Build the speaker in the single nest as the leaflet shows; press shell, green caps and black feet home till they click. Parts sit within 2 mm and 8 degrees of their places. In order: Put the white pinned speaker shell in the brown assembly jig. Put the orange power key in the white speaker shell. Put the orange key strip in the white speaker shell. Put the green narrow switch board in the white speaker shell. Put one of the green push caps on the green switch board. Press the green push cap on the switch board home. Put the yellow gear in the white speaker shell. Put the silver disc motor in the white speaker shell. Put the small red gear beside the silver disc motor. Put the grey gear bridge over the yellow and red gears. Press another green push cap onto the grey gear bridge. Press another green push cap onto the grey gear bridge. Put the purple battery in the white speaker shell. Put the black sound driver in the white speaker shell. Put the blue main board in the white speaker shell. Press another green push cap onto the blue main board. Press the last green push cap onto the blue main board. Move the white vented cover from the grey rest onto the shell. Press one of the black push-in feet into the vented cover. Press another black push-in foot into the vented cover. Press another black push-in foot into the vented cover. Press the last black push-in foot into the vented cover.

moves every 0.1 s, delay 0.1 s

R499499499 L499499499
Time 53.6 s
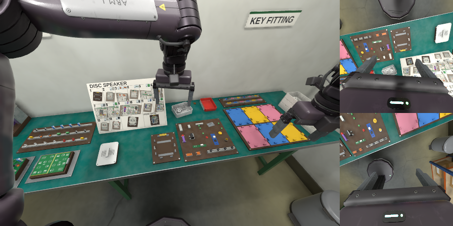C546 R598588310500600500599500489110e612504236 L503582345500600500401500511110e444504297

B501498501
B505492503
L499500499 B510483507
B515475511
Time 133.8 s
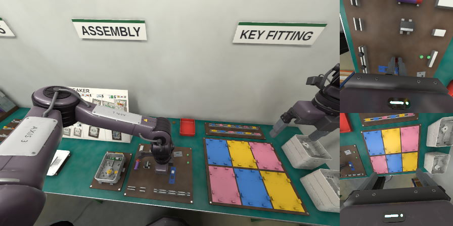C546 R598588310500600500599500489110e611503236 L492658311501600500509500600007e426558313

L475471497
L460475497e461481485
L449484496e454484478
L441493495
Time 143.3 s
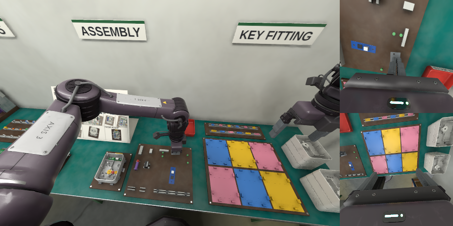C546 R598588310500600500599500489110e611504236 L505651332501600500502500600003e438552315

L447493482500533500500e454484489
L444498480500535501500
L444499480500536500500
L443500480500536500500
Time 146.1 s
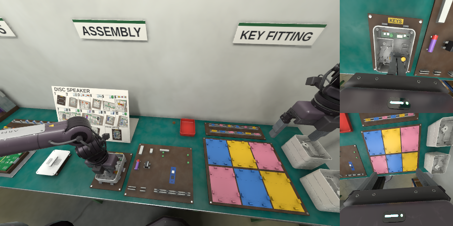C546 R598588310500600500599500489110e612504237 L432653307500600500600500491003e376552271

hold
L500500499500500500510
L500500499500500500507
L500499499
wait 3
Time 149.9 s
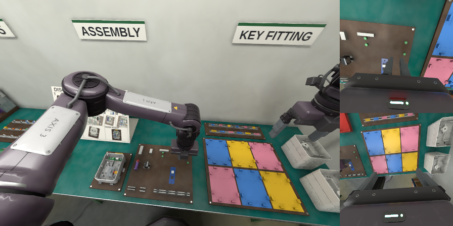C546 R598588310500600500599500489110e611504236 L517649320500600500600500491018e449550315

L508504501e510505499
hold
hold
hold
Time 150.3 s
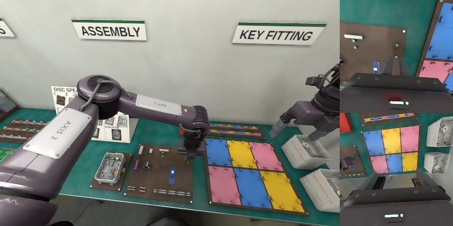C546 R598588310500600500599500489110e611503236 L522651321500600500600500491018e455551315

hold
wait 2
L498499499
hold
hold
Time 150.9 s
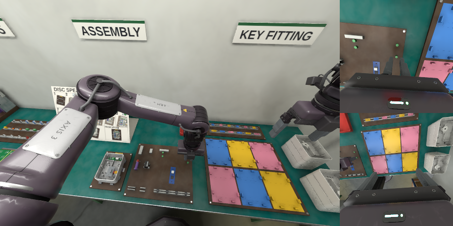C546 R598588310500600500599500489110e611503236 L522651321501600500600499491018e455551315

hold
L499509499
L500518499
L500519499
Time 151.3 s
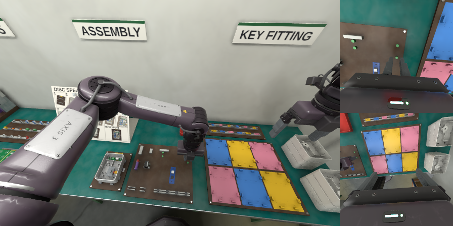C546 R598588310500600500599500489110e611503236 L522654321500600500600500491018e455552315

L499515500
L499509499
L499504499
L499501499
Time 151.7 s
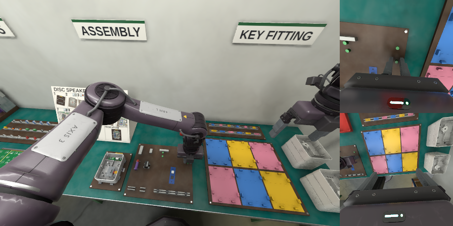C546 R598588310500600500599500489110e611503236 L522660321500600500600500491018e456556314

hold
L499499499500500500482
hold
hold
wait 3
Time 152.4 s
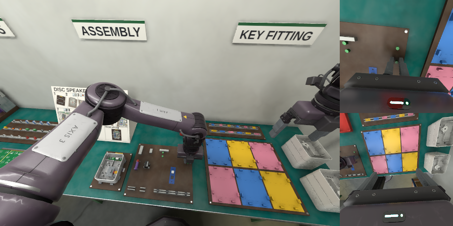C546 R598588310500600500599500489110e611504236 L522660321500600500600500491009e457556314

hold
hold
L499494499
L497486499
L488476498
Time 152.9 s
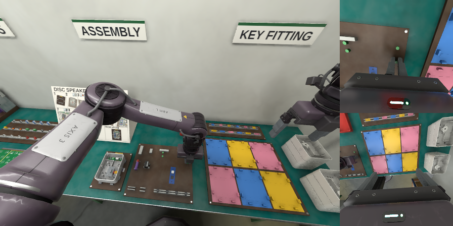C546 R598588310500600500599500489110e611503236 L522658321500600500600500491008e456555315

L476471497
L463476496
L453484495
L446493494e452489496
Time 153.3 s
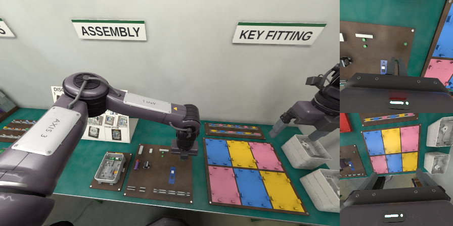C546 R598588310500600500599500489110e611503236 L513649321501600501600499491008e445549315

L443498494
L443500494
L443500493
L443499494
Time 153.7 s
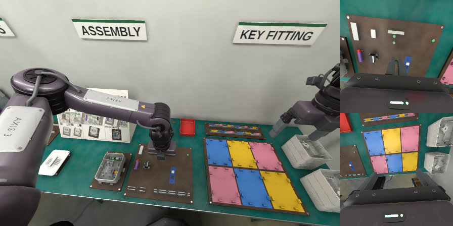C546 R598588310500600500599500489110e612504236 L489647318501600500600499491008e422545312

L443499494
L442500494e453496470
L443500494
L443500494
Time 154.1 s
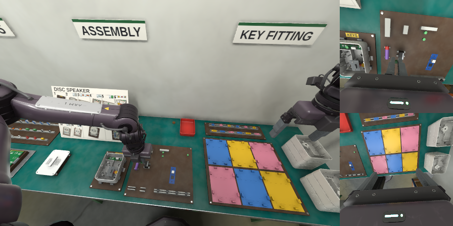C546 R598588310500600500599500489110e612504236 L464647316501600500600499491008e400544300

L444500494
L449500494e466511457
L456500495e474511462
L468502496e484509473
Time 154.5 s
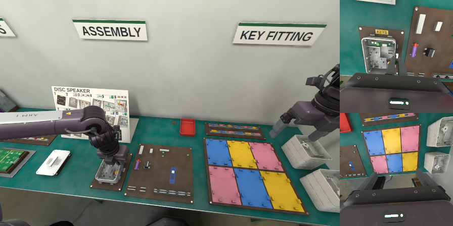C546 R598588310500600500599500489110e612504237 L441647314501600500600499491008e381547281

L479505497
L490504499
hold
hold
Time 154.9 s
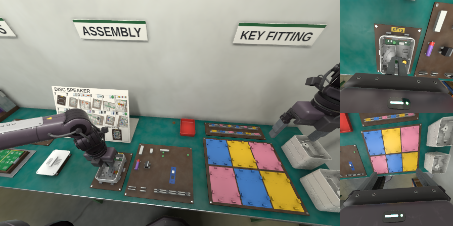C546 R598588310500600500599500489110e612504237 L430649313501600500600499491008e376550272

hold
hold
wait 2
L501499499
hold
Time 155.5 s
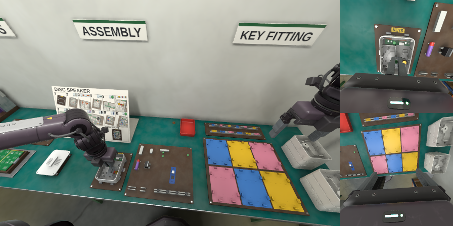C546 R598588310500600500599500489110e612504237 L430649313500600500600500491008e376550272

hold
hold
L500502499
L500505499
L500505499
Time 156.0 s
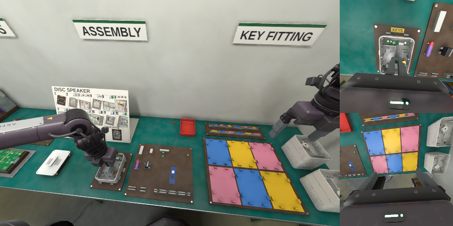C546 R598588310500600500599500489110e612504237 L431649313500600500600500491008e376550272

L500503499
L500504499
L500506499
hold
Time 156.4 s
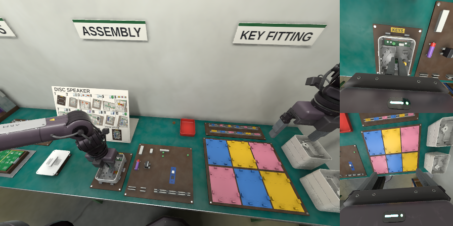C546 R598588310500600500599500489110e612504237 L431652313500600500600500491008e377551273

hold
hold
L500502499
L500504499
L500506499
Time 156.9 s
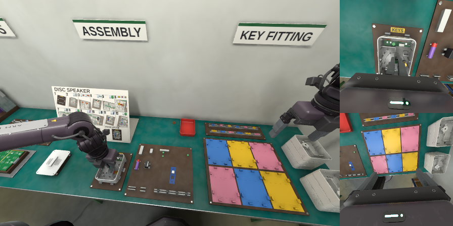C546 R598588310500600500599500489110e612504237 L431653313500600500600500491008e377551274

L500508499
hold
hold
hold
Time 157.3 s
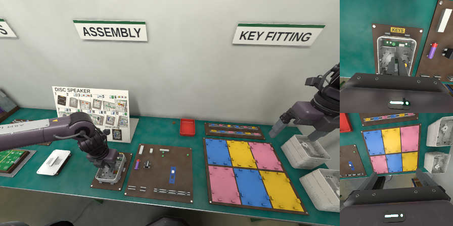C546 R598588310500600500599500489110e612504238 L430653314500600500600500491008e377551275

hold
hold
L500504499
L500500499500500500510
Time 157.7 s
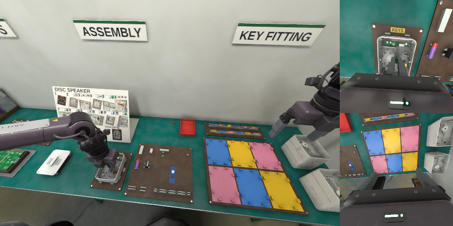C546 R598588310500600500599500489110e612504238 L430653314500600500600500491008e377551275

L500499499500500500504
hold
hold
hold
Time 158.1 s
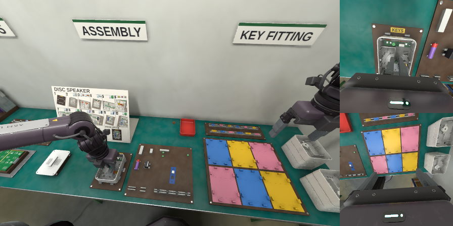C546 R598588310500600500599500489110e612504237 L431653313500600500600500491012e377551274

hold
hold
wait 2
L500497499
L500494499
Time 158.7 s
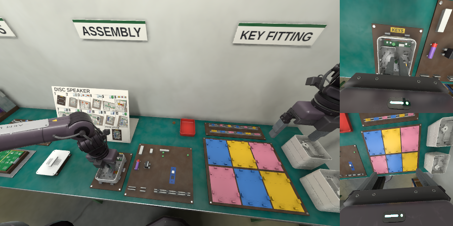C546 R598588310500600500599500489110e612504237 L431653313500600500600500491012e377551274

L500489499
L502485499500500500506
L510487501
L520492504
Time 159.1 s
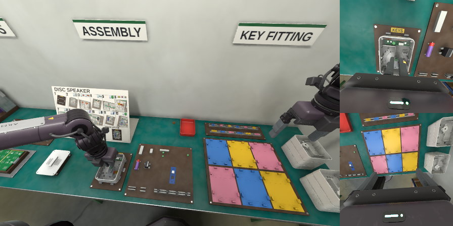C546 R598588310500600500599500489110e612504237 L432648313500600500600500491012e377550274

L531496508
L541498510
L547499511
L549499510
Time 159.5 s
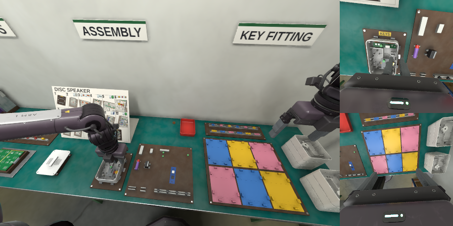C546 R598588310500600500599500489110e612504237 L444646316500600500600500491018e384548285

L550499511e539498538
L550500511501500499500e542498534
L551500511e546500531
L549501512e547501527
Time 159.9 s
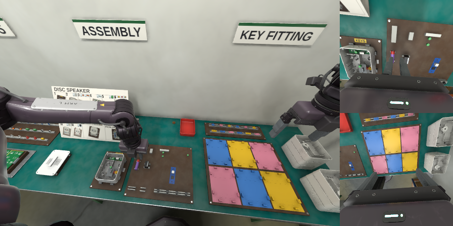C546 R598588310500600500599500489110e612504236 L466646321500600500600500491018e401547302

L544506511e542506521
L538511508e537510516
L527511506
L516508504
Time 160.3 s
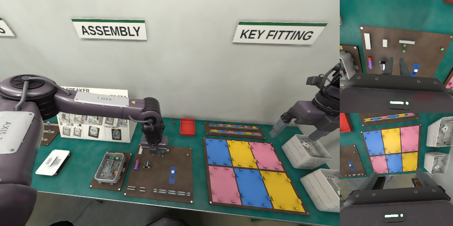C546 R598588310500600500599500489110e612503236 L487650326500600500600500491018e422550312

L507505501
hold
hold
hold
